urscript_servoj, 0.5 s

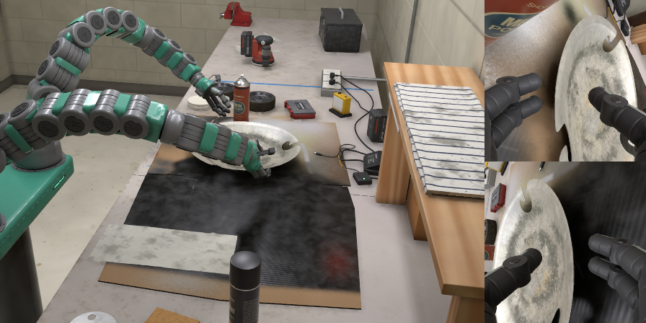R joints -30 20 16 11 46 19 62, 838 150 100, 29 78 -55, 27 -62 -74, 42, tips 0 -30 146, 12 29 147, -12 29 147. L joints 36 13 18 21 39 18 42, 653 581 99, 76 -34 -55, 26 -62 74, 41, tips 0 30 145, 12 -29 146, -12 -29 146. Camera 967 -1474 930, -11 88 -45, 99 13 3
servoj([-0.5237, 0.3494, 0.2732, 0.1926, 0.7943, 0.3367, 1.0785]) # right
rq_move(171) # right
set_thumb([0.000, -0.030, 0.146]) # right
set_index([0.012, 0.029, 0.147]) # right
set_middle([-0.012, 0.029, 0.147]) # right
servoj([0.6248, 0.2348, 0.3099, 0.3616, 0.6841, 0.3077, 0.7324]) # left
rq_move(171) # left
set_thumb([0.000, 0.030, 0.145]) # left
set_index([0.012, -0.029, 0.146]) # left
set_middle([-0.012, -0.029, 0.146]) # left

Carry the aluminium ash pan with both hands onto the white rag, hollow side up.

servoj([-0.5307, 0.3527, 0.2771, 0.1949, 0.8033, 0.3335, 1.0644]) # right
servoj([0.6164, 0.2377, 0.3184, 0.3647, 0.6833, 0.3009, 0.7117]) # left
rq_move(170) # left
set_index([0.012, -0.028, 0.146]) # left
set_middle([-0.012, -0.029, 0.147]) # left
